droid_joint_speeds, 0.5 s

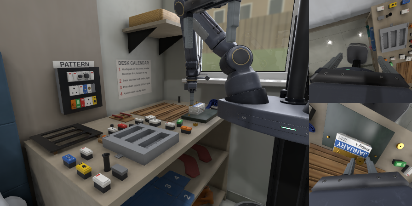R joints 36 26 -69 130 57 32 77, 42 -479 871, 0 0 -100, 69 73 0, 34. L joints -42 36 -5 73 -13 84 41, 445 -34 1147, 0 0 -100, 0 -100 0, 110. Torso joints 552. Base. Camera 777 249 1093, -53 -82 -21, -84 54 -3

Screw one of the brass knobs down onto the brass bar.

[-0.06, 0.07, -0.11, 0.00, 0.10, 0.09, 0.48, 0.69, 0.00, 0.00, 0.00, 0.00, 0.00, 0.00, 0.00, 0.00, 0.000, 0.000, 0.000, 0.000]
